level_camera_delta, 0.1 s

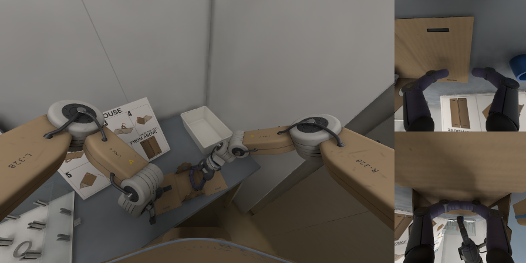R -31 606 245, -61 76 -21, 34 1 -94, 0, tips 0 -6 127, 0 5 128. L -174 595 198, -6 92 38, -94 8 -33, 40, tips 0 29 130, 0 -28 131. Base. Camera 607, 0 73 69, 100 0 0

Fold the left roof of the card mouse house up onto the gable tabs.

R500506499500500499500t500511494i500481489 L500511500500500500500t500500500i500500500 B500500500
